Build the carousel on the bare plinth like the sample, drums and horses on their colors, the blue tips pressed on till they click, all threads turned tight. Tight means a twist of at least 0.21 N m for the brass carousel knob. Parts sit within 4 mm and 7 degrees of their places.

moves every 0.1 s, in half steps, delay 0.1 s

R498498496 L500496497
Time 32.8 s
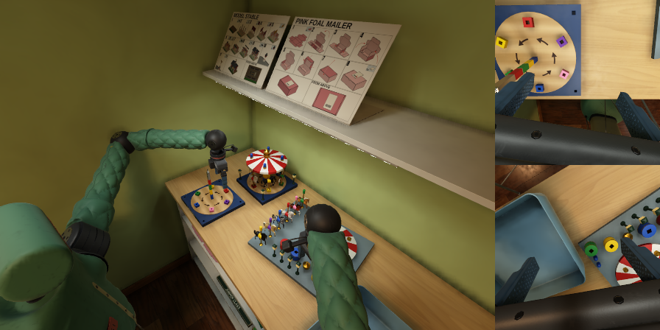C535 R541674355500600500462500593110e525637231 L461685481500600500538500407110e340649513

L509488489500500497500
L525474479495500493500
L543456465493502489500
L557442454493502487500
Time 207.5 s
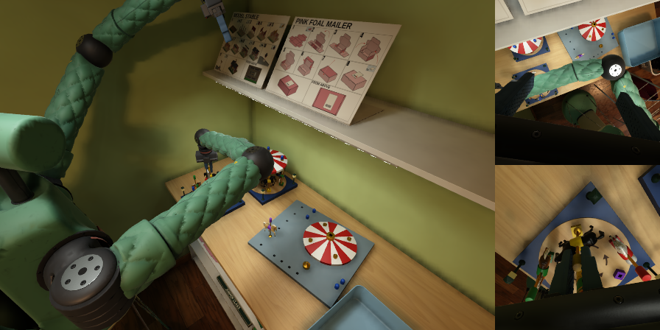C535 R439706527502600502599498511011e501620420 L483536479533594488506485401110e353542497

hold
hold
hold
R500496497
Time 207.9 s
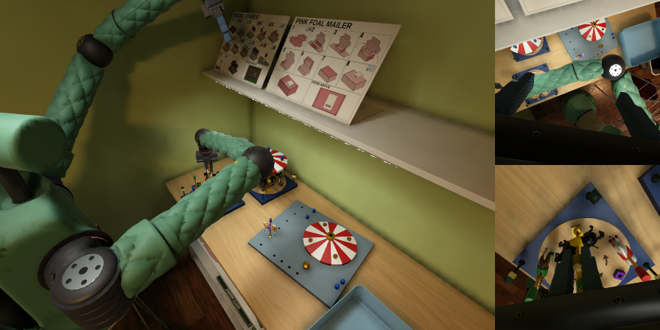C535 R439706527502600502599498511011e501620420 L483536479533594488506485401110e353542497

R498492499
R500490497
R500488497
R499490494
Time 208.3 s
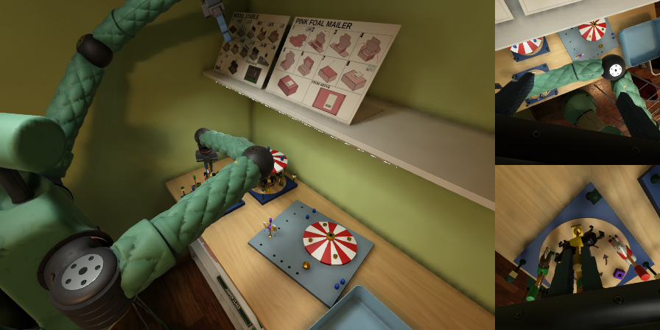C535 R439705527502600502599498511011e501619420 L483536479533594488506485401110e353542497

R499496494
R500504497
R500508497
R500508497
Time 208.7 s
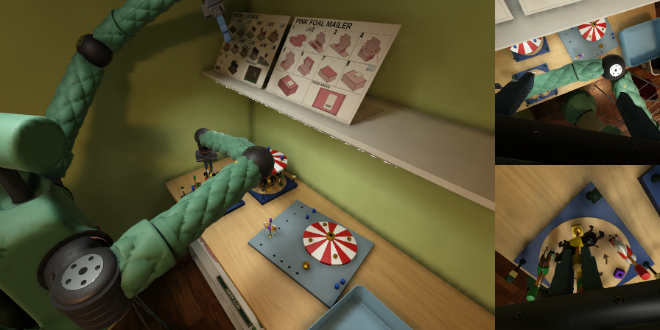C535 R439706527502600502599498511011e501620420 L483536479533594488506485401110e353542497

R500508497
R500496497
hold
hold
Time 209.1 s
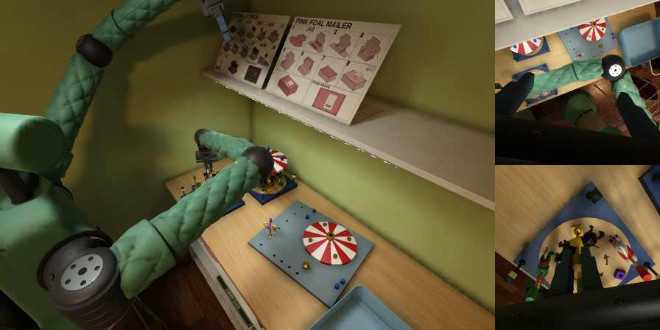C535 R439706527502600502599498511011e501620420 L483536479533594488506485401110e353542497

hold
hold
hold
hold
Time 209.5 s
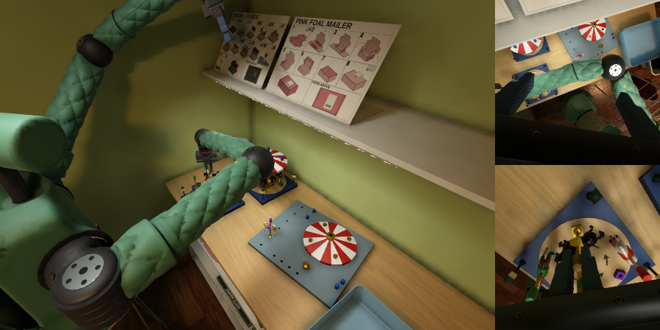C535 R439706527502600502599498511011e501620420 L483536479533594488506485401110e353542497

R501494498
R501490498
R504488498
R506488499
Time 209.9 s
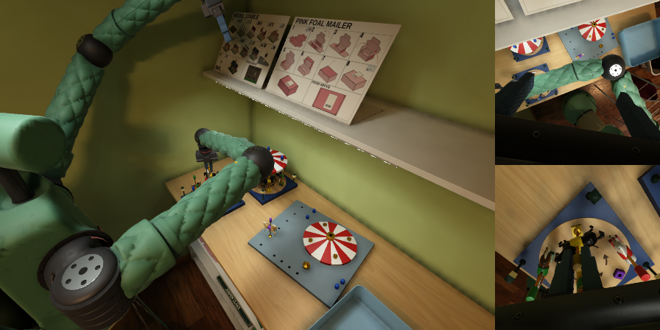C535 R440705527502600502599498511011e501620420 L483536479533594488506485401110e353542497

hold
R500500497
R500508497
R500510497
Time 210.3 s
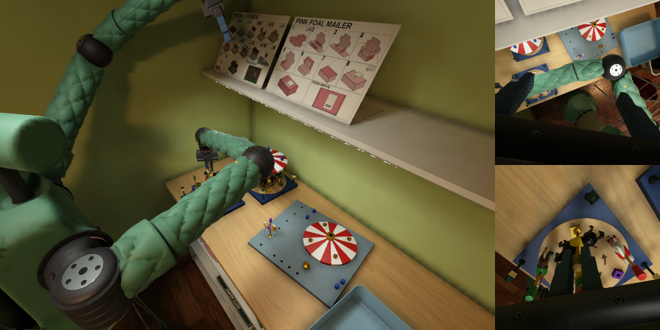C535 R440705528502600502599498511011e501619420 L483536479533594488506485401110e353542497

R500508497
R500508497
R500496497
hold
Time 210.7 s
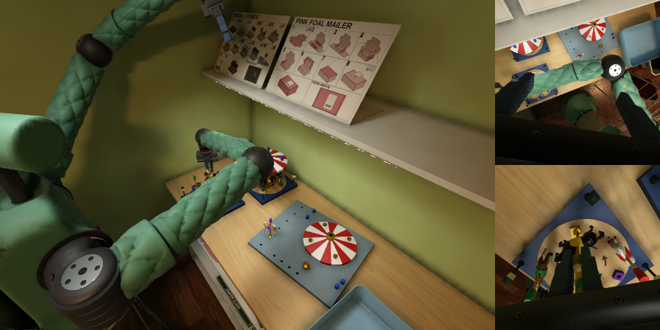C535 R440706528502600502599498511011e501620420 L483536478533594488506485401110e353542497

hold
hold
hold
hold
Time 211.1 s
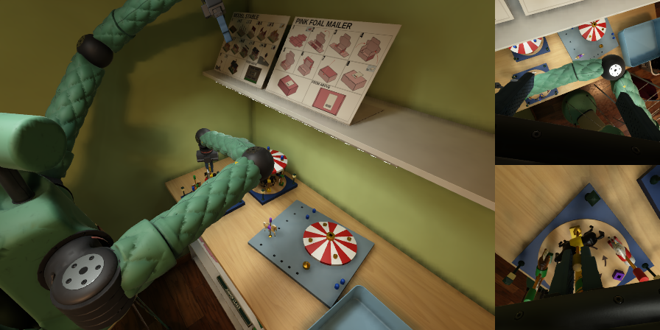C535 R440706528502600502599498511011e501620420 L483536479533594488506485401110e353542497

hold
R498492496
R497488495
R495488496
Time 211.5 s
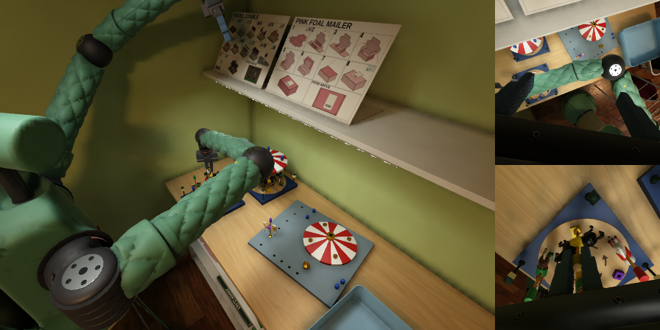C535 R440706528502600502599498511011e501620420 L483536479533594488506485401110e353542497

R494490498
R495496496
R498504496
R500508497
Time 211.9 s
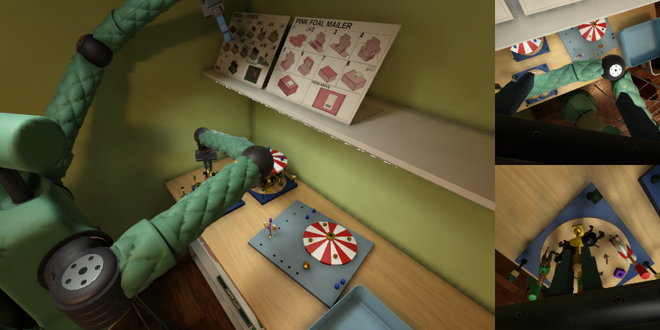C535 R439705527502600502599498511011e501620420 L483536479533594488506485401110e353542497

R500508497
R501508496
R500496497
hold
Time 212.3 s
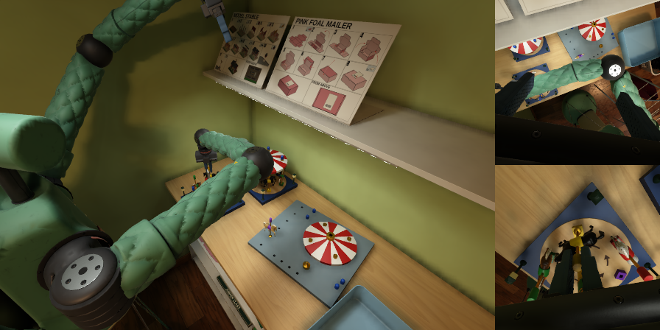C535 R439706527502600502599498511011e501620420 L483536478533594488506485401110e353542497

hold
hold
R501496496
hold
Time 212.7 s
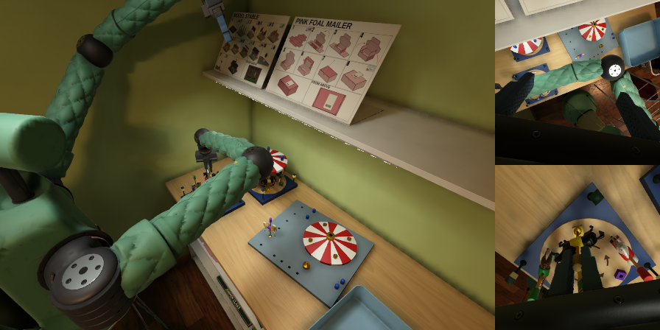C535 R439706528502600502599498511011e501620421 L483536479533594488506485401110e353542497

hold
R501494496
R501490496
R501490496
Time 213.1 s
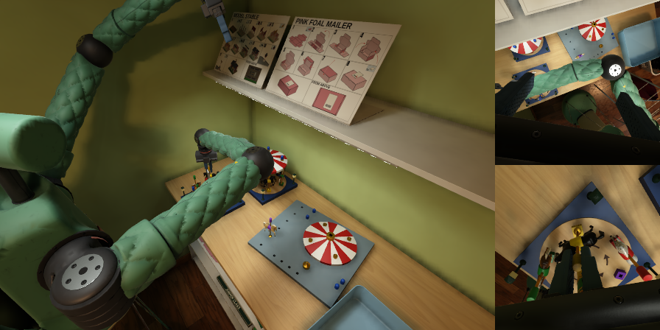C535 R439706527502600502599498511011e501620420 L483536479533594488506485401110e353542497

R504490495
R505492494
R503492492
R502498494
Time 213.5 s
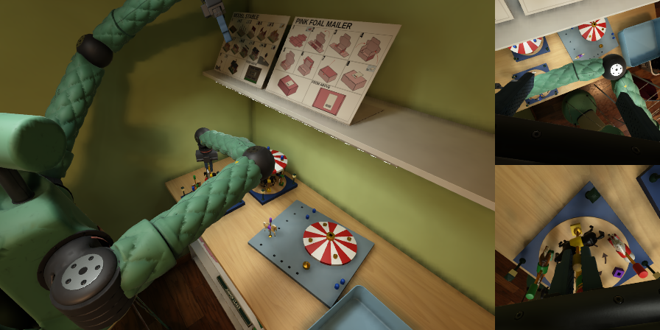C535 R440705527502600502599498511011e502619419 L483536479533594488506485401110e353542497

R501504496
R500508497
R500508497
R500508497
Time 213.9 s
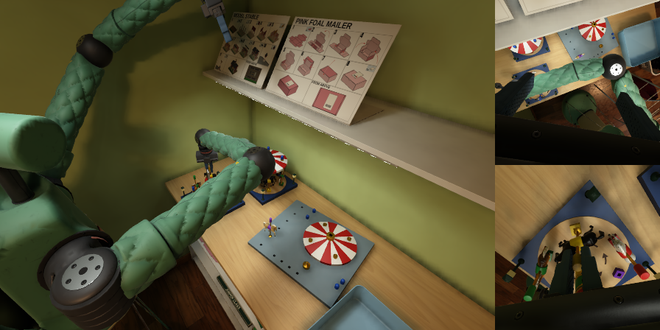C535 R440706527502600502599498511011e502620420 L483536479533594488506485401110e353542497

R501496496
hold
hold
hold
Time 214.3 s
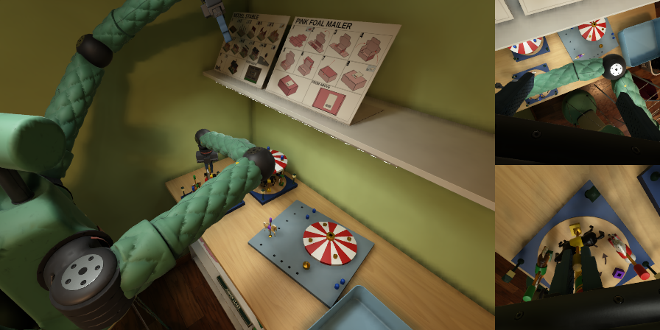C535 R440706526502600502599498511011e502620419 L483536479533594488506485401110e353542497

hold
hold
R500496497
R498494499
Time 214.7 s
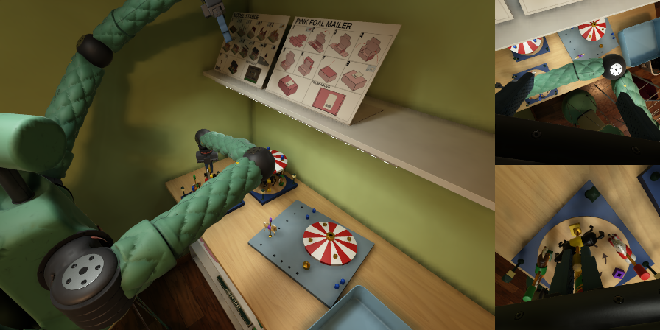C535 R440706526502600502599498511011e502620419 L483536479533594488506485401110e353542497

R500490500
R500490500
R499490502
R498490503
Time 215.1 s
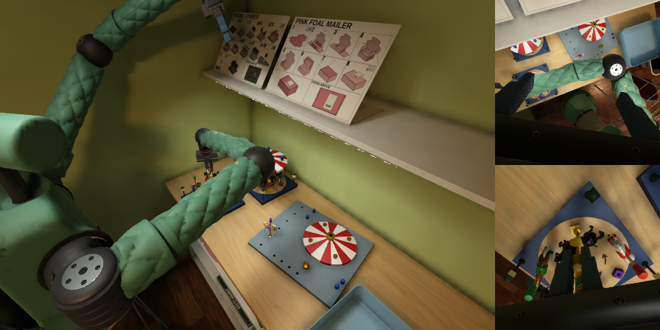C535 R440705527502600502599498511011e502620420 L483536479533594488506485401110e353542497

R499492504
R500498500
R500504497
R500508497
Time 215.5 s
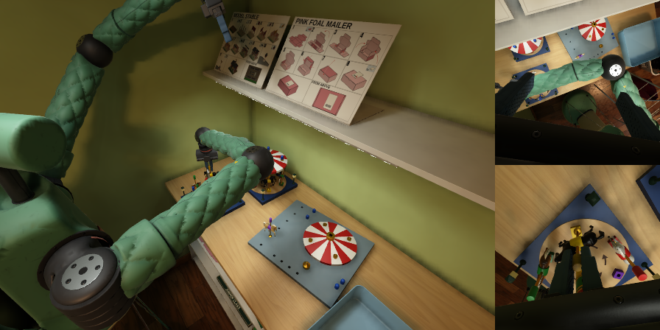C535 R440705528502600502599498511011e501620420 L483536479533594488506485401110e353542497

R500508497
R500508497
R500508497
R500496497
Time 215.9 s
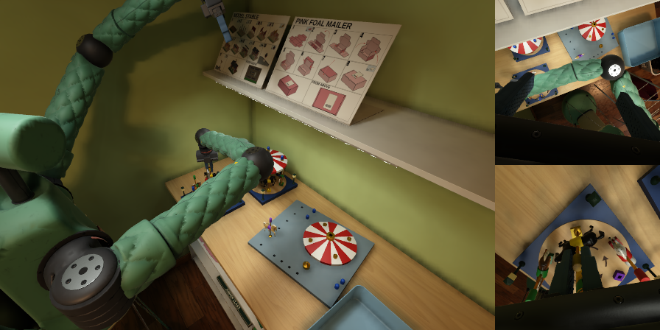C535 R440706528502600502599498511011e501621421 L483536478533594488506485401110e353542497

hold
hold
hold
hold
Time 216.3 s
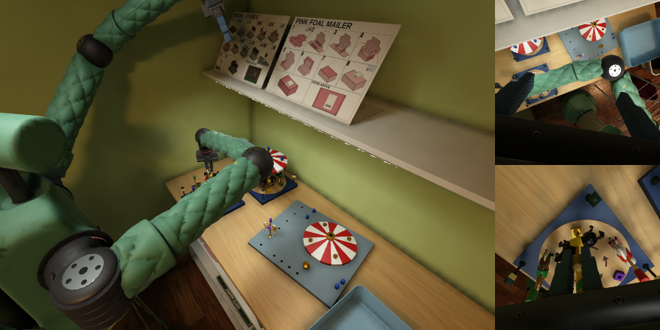C535 R440706528502600502599498511011e501621421 L483536479533594488506485401110e353542497

hold
hold
R499492494
R498488493
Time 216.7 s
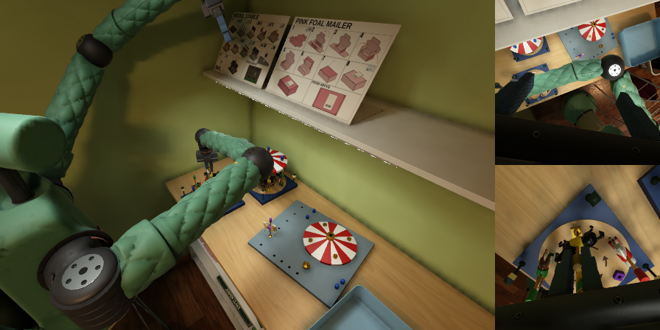C535 R440706528502600502599498511011e501621420 L483536479533594488506485401110e353542497

R496486492
R496490492
R498498493
R498506496
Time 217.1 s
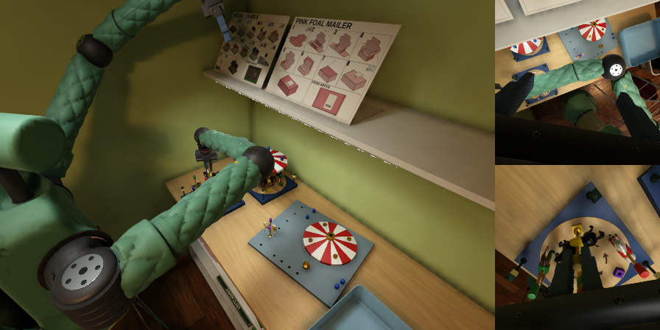C535 R439705527502600502599498511011e501620420 L483536479533594488506485401110e353542497

R500508497
R501508498
R500508497
R500496497
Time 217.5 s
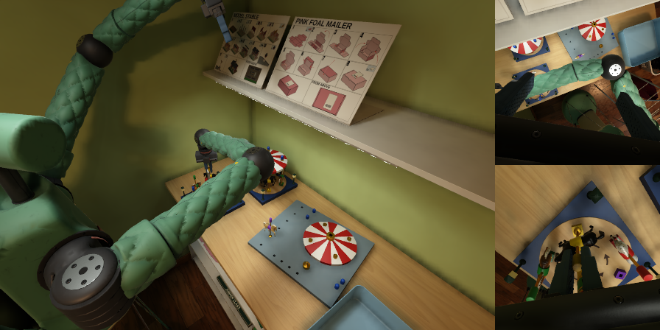C535 R439706527501600502599498511011e501621420 L483536479533594488506485401110e353542497

hold
hold
hold
hold
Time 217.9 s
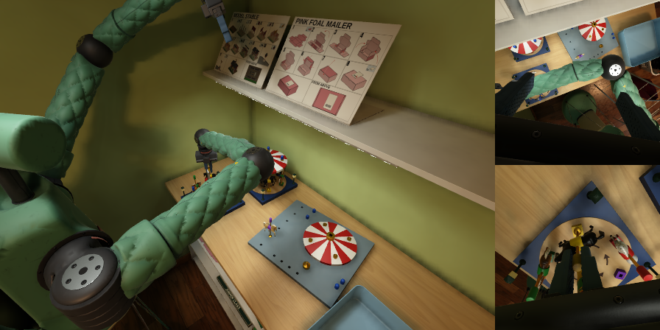C535 R439706527502600502599498511011e501621420 L483536479533594488506485401110e353542497

hold
hold
R501494496
R502490497
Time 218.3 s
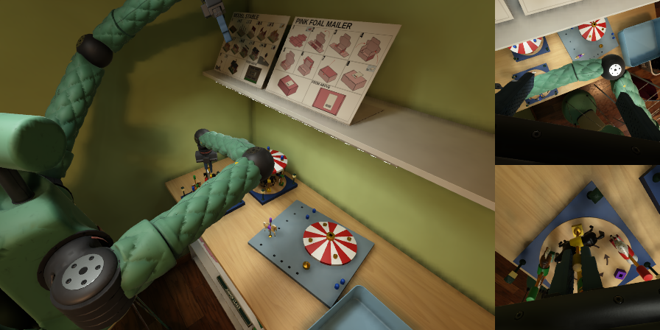C535 R439706527502600502599498511011e501621420 L483536479533594488506485401110e353542497

R504488498
R507488498
hold
R502500497
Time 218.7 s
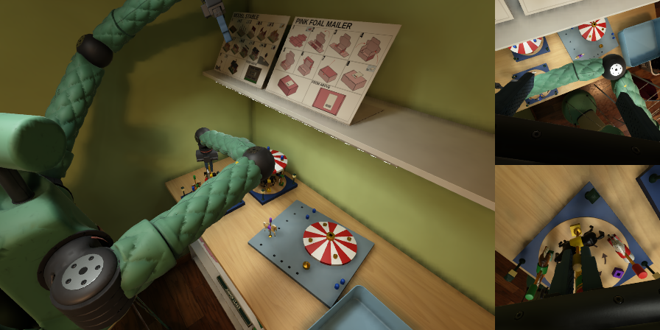C535 R440705527502600502599498511011e502620420 L483536479533594488506485401110e353542497

R501506498
R501508498
R500508497
R498508496
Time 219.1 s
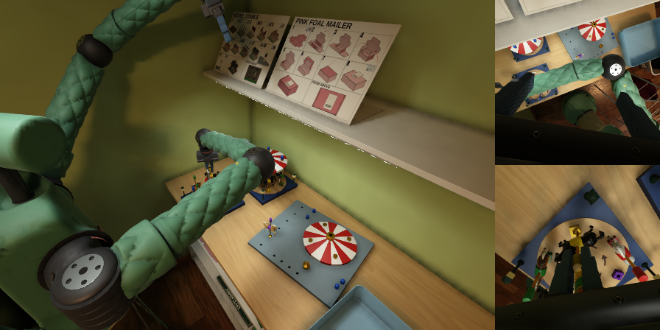C535 R440706527502600502599498511011e502621420 L483536479533594488506485401110e353542497

R500496497
hold
hold
hold
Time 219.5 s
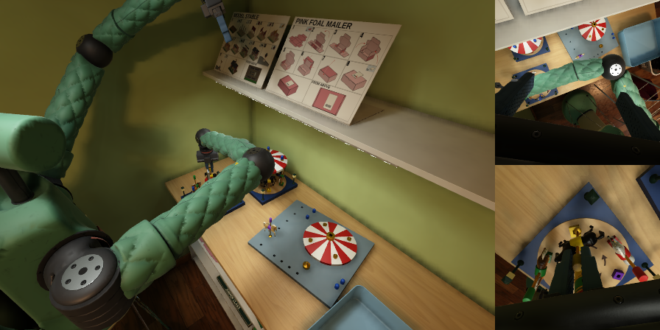C535 R440706527502600502599498511011e502621420 L483536479533594488506485401110e353542497

hold
hold
hold
R498494496
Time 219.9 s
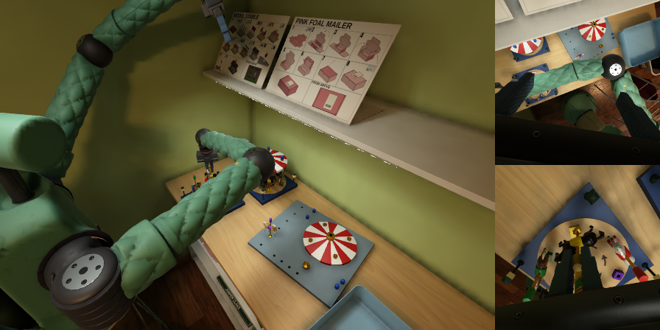C535 R440706527502600502599498511011e502621420 L483536479533594488506485401110e353542497

R497490498
R497486500
R496488502
R494494501
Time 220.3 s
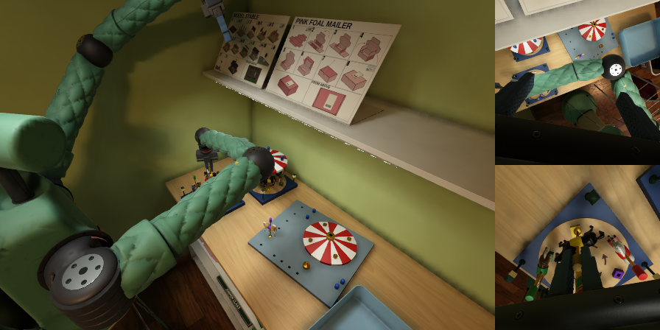C535 R440705528502600502599498511011e501620420 L483536479533594488506485401110e353542497

R497502498
R500506497
R500508497
R500508497
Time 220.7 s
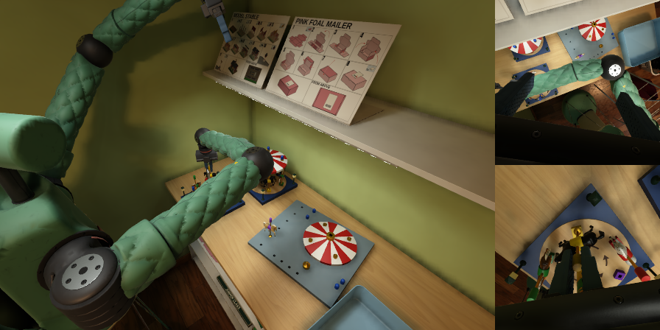C535 R439706528502600502599498511011e501621420 L483536479533594488506485401110e353542497

R500508497
R500496497
hold
hold
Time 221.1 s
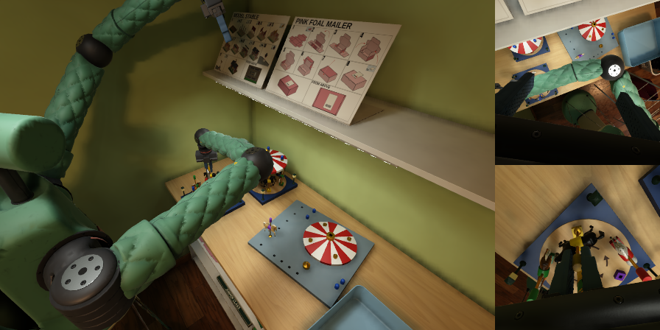C535 R439706528502600502599498511011e501621421 L483536479533594488506485401110e353542497

hold
R501496496
hold
R501494496
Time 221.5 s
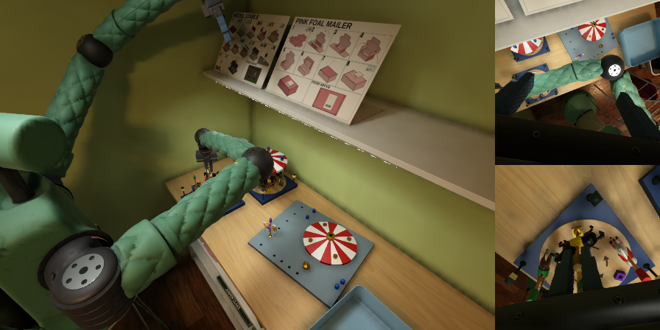C535 R439706528502600502599498511011e501621420 L483536479533594488506485401110e353542497

R499490494
R501488493
R502488491
hold
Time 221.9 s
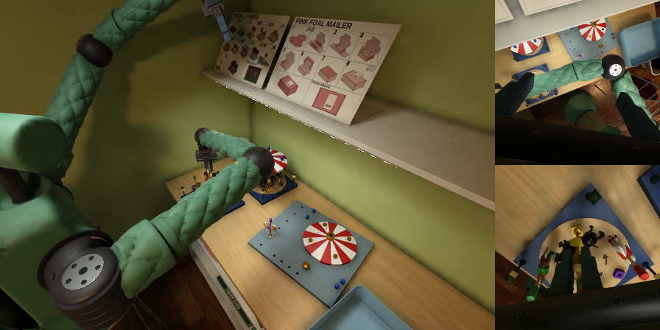C535 R439705527502600502599498511011e501620420 L483536479533594488506485401110e353542497

R499500494
R501506496
R500508497
R500508497
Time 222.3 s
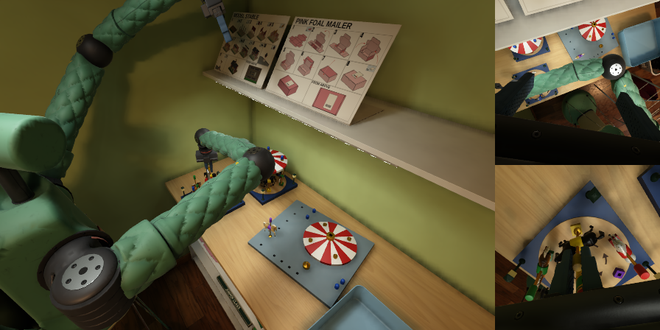C535 R440706527502600502599498511011e502621420 L483536479533594488506485401110e353542497

R500508497
R500496497
hold
hold
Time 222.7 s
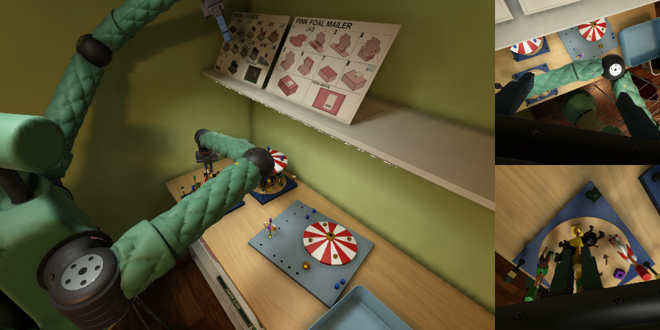C535 R439706527502600502599498511011e502621420 L483536479533594488506485401110e353542497

hold
hold
hold
R501496496
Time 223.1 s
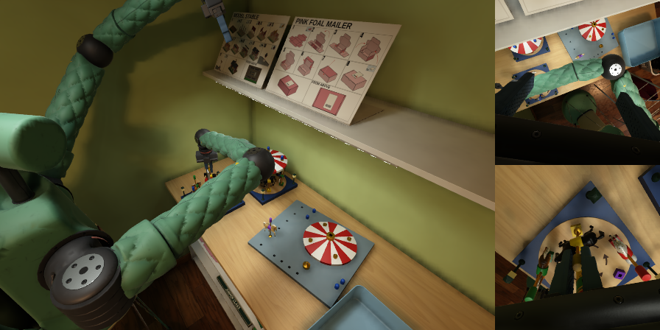C535 R439706527502600502599498511011e502621420 L483536479533594488506485401110e353542497

R501494496499508502500
R500492497498518503500
R500492497495522503500
R500494497495518503500
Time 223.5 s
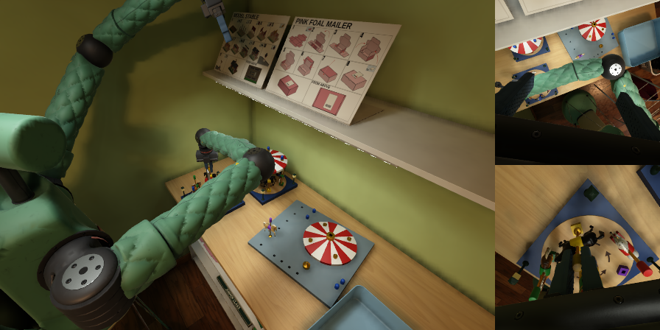C535 R439706527500600500600500500011e501621420 L483536479533594488506485401110e353542497

R500494497498512503500
hold
hold
hold
hold
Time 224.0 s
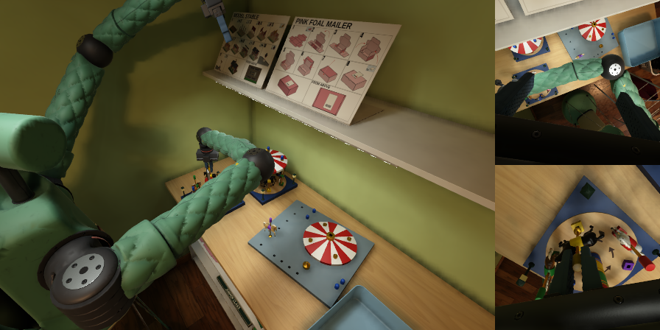C535 R439705527499600498600501495011e501622420 L483536479533594488506485401110e353542497

hold
R502498497
hold
R501496496
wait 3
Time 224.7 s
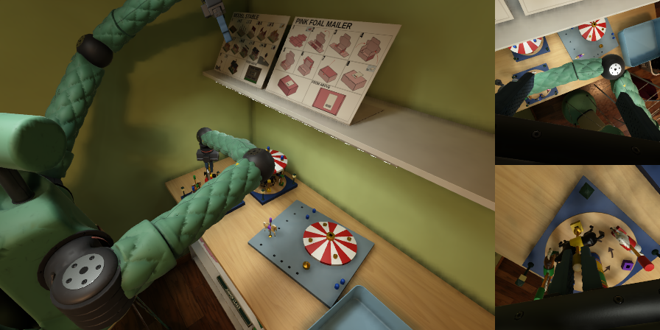C535 R440706527499600498600501495011e502622420 L483536479533594488506485401110e353542497

R498498499
R498500499
R498502499
R500504497
R500506497
